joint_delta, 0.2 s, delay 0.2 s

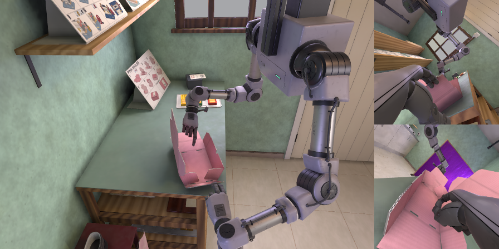R joints -11 11 114 61 -78 -79, 376 -157 855, 24 26 -93, 13 95 30, 0, tips 33 78 95, 25 99 125, 5 40 64, -11 38 58, -27 36 54. L joints 5 31 74 116 -100 -100, 355 245 880, -4 -77 -64, 3 64 -77, 75, tips 15 -2 125, 25 -92 125, 5 -91 125, -11 -40 66, -27 -37 59. Torso joints 532. Base. Camera 553 811 1653, -13 -80 -58, -98 19 -4

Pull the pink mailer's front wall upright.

R448536559538542696500t500500499i501510496m500500501r500500500l500500500 L500499499499500499501t500500500i500500500m500500500r500500499l500500500 B500500500
